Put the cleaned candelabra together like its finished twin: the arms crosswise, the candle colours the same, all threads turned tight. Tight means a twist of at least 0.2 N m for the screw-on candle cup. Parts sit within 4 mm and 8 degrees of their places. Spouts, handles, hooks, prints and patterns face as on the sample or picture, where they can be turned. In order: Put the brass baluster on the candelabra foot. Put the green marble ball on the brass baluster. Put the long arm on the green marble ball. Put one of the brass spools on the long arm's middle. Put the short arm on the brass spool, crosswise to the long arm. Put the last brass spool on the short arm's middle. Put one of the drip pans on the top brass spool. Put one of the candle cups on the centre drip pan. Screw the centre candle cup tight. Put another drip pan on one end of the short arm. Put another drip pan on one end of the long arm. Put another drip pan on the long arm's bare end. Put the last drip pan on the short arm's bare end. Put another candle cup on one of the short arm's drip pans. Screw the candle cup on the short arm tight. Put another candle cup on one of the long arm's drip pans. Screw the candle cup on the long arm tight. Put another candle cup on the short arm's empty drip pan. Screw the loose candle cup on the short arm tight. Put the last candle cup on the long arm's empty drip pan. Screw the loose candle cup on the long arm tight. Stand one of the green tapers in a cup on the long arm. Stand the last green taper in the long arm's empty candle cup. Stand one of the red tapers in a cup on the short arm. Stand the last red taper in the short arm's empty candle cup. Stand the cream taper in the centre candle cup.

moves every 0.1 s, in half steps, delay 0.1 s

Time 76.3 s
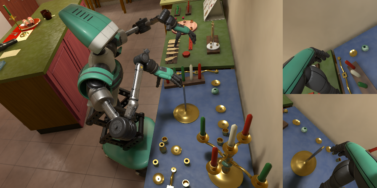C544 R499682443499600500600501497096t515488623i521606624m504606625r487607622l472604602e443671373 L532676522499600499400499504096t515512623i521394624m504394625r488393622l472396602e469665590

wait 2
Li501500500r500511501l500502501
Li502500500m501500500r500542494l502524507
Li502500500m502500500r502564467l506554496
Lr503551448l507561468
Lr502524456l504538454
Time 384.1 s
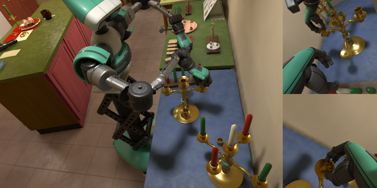C544 R543694447500600499592499462019t510530624i525563625m504565625r489543556l478542551e472636385 L527687507499600501469499595042t516482624i523425625m506425625r490460566l479461560e478626601

Rt516532487i496487496m501484494
Rt516529489i496488496m500485494r500501499
R499500496t516526491i497489496m500486495
R499500496500512500500t516523492i497490496m499488495
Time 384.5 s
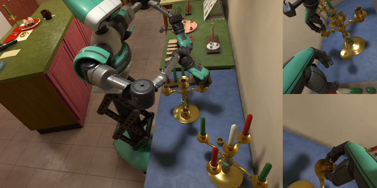C544 R543694447501600499589499455020t510529624i525564625m506566625r489543556l478542551e473636386 L527687507499600501469499595042t516482624i523425625m506425625r490460566l479461560e478626601

R500500498500530500500t515522493i497490497
R500500498500536500500t514521493
R500500498500524500500t516527490i496488496m500486495
Rt517529488i496487495m500485494
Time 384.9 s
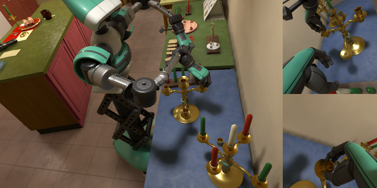C544 R543694447501600499582499443021t511529624i525564625m506566625r489543556l478542551e475637389 L527687507499600501469499595042t516482624i523425625m506425625r490460566l479461560e478626601

Rt517531488i496486495
Rt518531487m499484493
Rt514524491i497489496m499488495 L504498501
Rt505508498i499496499m500496499 L522492510
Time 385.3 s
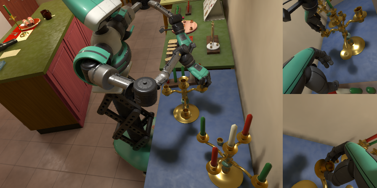C544 R543694447501600499580498440021t511529624i524564625m506566625r489543556l478542551e476637390 L527687507499600501469499595042t516482624i523425625m506425625r490460566l479461560e478626601

R498500498498502502500t500499500i500501500m500501500 L545486522
R498498498t501499500i500501500m500501500 L562482540
R498496498t501498500i500502500m500502500 L569482555
R497484496500500500500t501498500i499502500m500502500 L565484567498498498500
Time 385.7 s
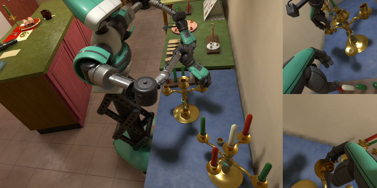C544 R543694447500600498580499439024t510527624i525566625m506568626r489543556l478542551e476637391 L535685511499600501469499595042t516482624i523425625m506425625r490460566l479461560e479626600

R494474489t502494500i499506500m500505500r500499501l500499501 L558488575
R485482460500498500500t503489500i499512500m500510500r500500503 L552494582
R479504429500496500500t504490500i500510500m500507500r500499505l500499504e454492439 L546500583
R487532405500496500500t503495500i500505500r501497505l501499504e445502435 L538516572
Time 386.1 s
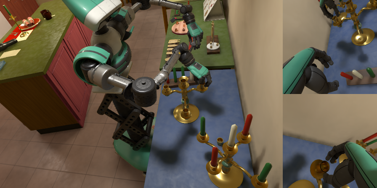C544 R542691444500600498580498440037t512521624i524572625m506573626r490543557l477541551e474636388 L547683525499600499468500595042t516482624i523425625m506425625r490460566l479461560e477627601

R500552400500496500500r500498506l501499506e445510443 L530528553e502502500
R515566404500496502500r500500503e451520456 L518524529
R524572408500496500500r500500503l501499504e462518468
R529576413500496500500r500500502l501500502
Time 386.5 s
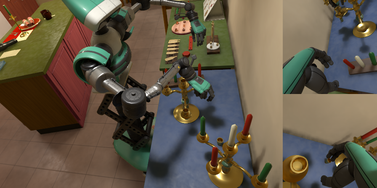C544 R541700425500600498582499442046t515516624i524577625m506577626r490541564l478539557e463637376 L554687537499600499468501595042t516482624i523425625m506425625r490460566l479461560e477628602

R530576417500496500500
R532578419502496500500
R532580419502496498500r500499501
R532584421500496498500
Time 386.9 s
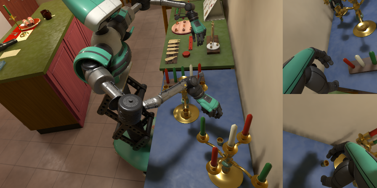C544 R547715408499600498583500445046t515516624i524577625m506577626r490541565l479539559e459642373 L554687537500600500468500595042t516482624i523425625m506425625r490460566l479461560e477628602

R531584425500496498500e504526511
R527584436500496500500e511526518
R521576449500496500500e512526520
R511550472
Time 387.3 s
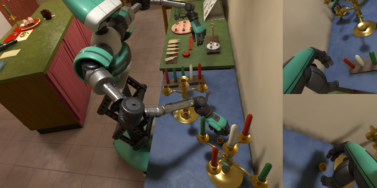C544 R553732392499600499585500447046t515516624i524577625m506577626r490540566l479539559e459648375 L554687537500600500468500595042t516482624i523425625m506425625r490460566l479461560e477628602

hold
R502500502
hold
hold
